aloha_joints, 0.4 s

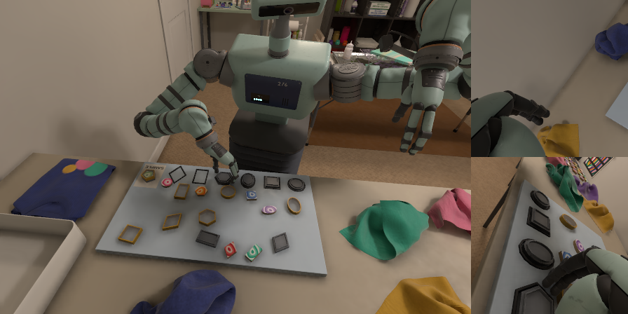R joints 55 46 -29 129 100 -100 33, 433 -75 34, -1 0 -100, 31 95 0, 46, tips 12 8 105, 17 66 105, 3 67 105. L joints 97 95 -34 118 133 -118 89, 480 291 306, 0 0 -100, -100 0 0, 81, tips 13 10 103, 18 -89 104, 3 -90 105. Torso joints 117. Base. Camera 925 90 560, -73 -20 -66, -28 96 2
[1.699, 1.661, -0.593, 2.051, 2.326, -2.052, 1.561, 1.00, 0.013, 0.010, 0.103, 0.018, -0.089, 0.104, 0.003, -0.090, 0.105, 0.954, 0.801, -0.498, 2.260, 1.749, -1.750, 0.567, 0.57, 0.012, 0.008, 0.105, 0.017, 0.066, 0.105, 0.003, 0.067, 0.105, 0.117, 0.000, 0.000, 0.000]

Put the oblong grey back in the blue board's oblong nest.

[1.699, 1.661, -0.593, 2.050, 2.327, -2.053, 1.561, 1.00, 0.013, 0.010, 0.103, 0.018, -0.089, 0.104, 0.003, -0.090, 0.105, 1.050, 0.807, -0.504, 2.226, 1.731, -1.778, 0.731, 0.64, 0.012, 0.007, 0.105, 0.017, 0.071, 0.105, 0.003, 0.071, 0.105, 0.117, 0.000, 0.000, 0.000]
